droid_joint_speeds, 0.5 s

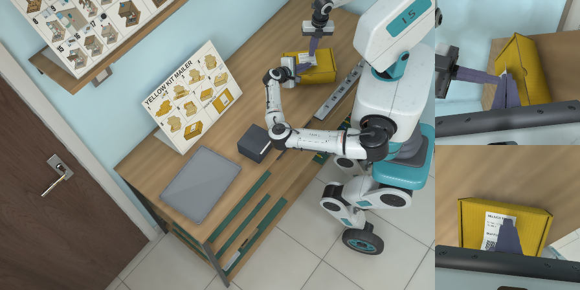R joints 110 73 -102 121 95 -86 115, 402 -309 90, 12 6 -99, -91 -39 -14, 0. L joints 78 7 -89 74 136 -49 -136, 395 -224 94, -35 -83 -44, -22 53 -82, 0. Torso joints 252. Base. Camera 85 995 1400, 34 -45 -83, -90 -40 -15

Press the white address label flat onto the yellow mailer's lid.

[-0.04, 0.00, -0.02, 0.00, -0.04, 0.04, 0.00, 1.00, 0.00, 0.00, 0.00, -0.01, 0.00, 0.00, -0.01, 0.89, -0.001, 0.000, 0.000, 0.000]
